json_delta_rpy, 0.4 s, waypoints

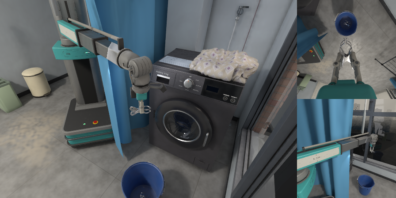R 838 365 864, 1 0 -100, 100 -7 1, 17. Camera 1363 263 1292, -79 20 -57, 24 97 1

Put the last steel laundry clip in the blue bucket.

{"arm": {"position": {"x": -0.2, "y": 0.1, "z": -107.8}, "grip": 0.20}}
